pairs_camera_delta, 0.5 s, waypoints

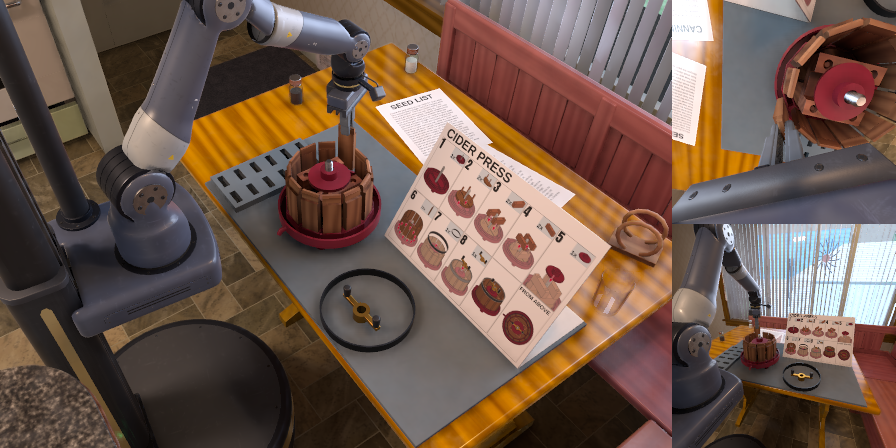R 25 -220 1447, 0 67 74, -45 66 -60, 7. Base. Camera 1862, 0 -68 -73

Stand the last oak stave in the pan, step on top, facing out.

position x=+0 y=+19 z=-7 rotation rx=-0.2 ry=+0.1 rz=+0.1 grip=-7 | base forward=+0 left=+0 turn_left=+0.0
